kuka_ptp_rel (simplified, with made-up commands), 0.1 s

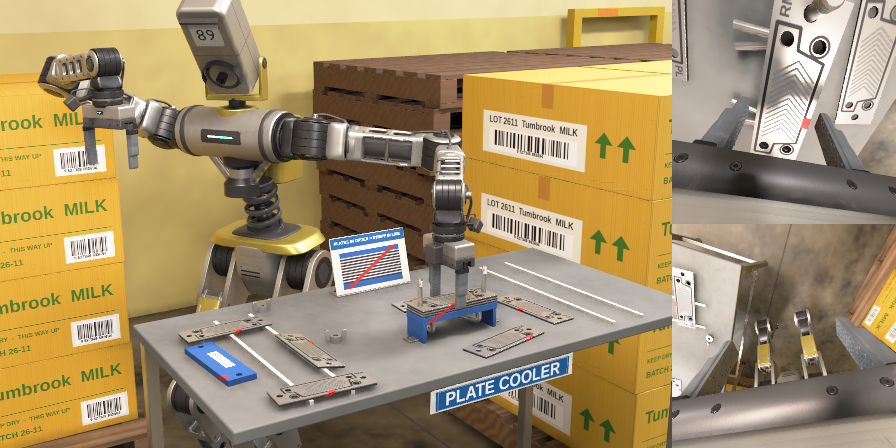R joints 122 25 -94 95 -60 97 -109, 398 -69 328, 0 0 -100, 0 -100 0, 110. L joints 102 114 -107 90 85 -84 127, 206 632 76, 0 0 -100, 50 87 0, 74. Torso joints 390. Base. Camera 1738 1299 658, -83 -50 -25, -51 86 -2

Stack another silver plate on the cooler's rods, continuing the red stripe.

L: PTP_REL {A1 -0.43, A2 0.26, A3 3.83, A4 0.52, A5 0.15, A6 -3.43, A7 -0.56}
